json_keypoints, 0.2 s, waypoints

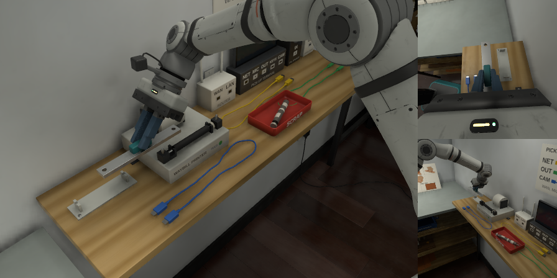R 617 288 1037, -20 63 -75, 96 29 -2, 15. Camera 26 439 1529, 68 -36 -64, -48 -88 -1
{"arm": {"points": [641.4, 212.5, 1127.0, 600.1, 283.1, 1037.5, 633.7, 293.3, 1036.9]}}

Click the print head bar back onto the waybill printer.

{"arm": {"points": [662.0, 162.1, 1136.2, 627.8, 234.8, 1046.5, 647.0, 240.7, 1046.2]}}
